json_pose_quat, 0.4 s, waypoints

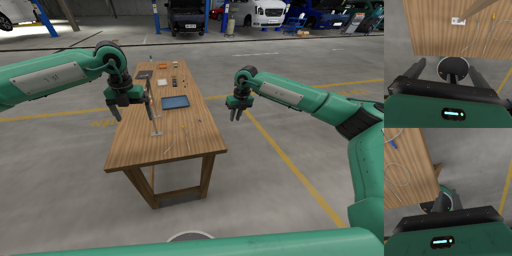R 625 -251 122, -3 -1 -100, 10 -100 1, 20. L 535 192 223, 0 0 -100, 0 -100 0, 110. Camera 138 -5 535, 72 -4 -69, -6 -100 0
{"right": {"position": [0.625, -0.251, 0.122], "rotation": [0.003, 0.999, 0.049, -0.013], "gripper": 0.020}, "left": {"position": [0.535, 0.192, 0.223], "rotation": [0.000, 1.000, 0.001, 0.000], "gripper": 0.110}}

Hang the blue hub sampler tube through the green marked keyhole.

{"right": {"position": [0.683, -0.174, 0.096], "rotation": [0.008, 0.994, 0.108, -0.021]}, "left": {"position": [0.520, 0.243, 0.223], "rotation": [0.000, 1.000, 0.001, -0.001]}}
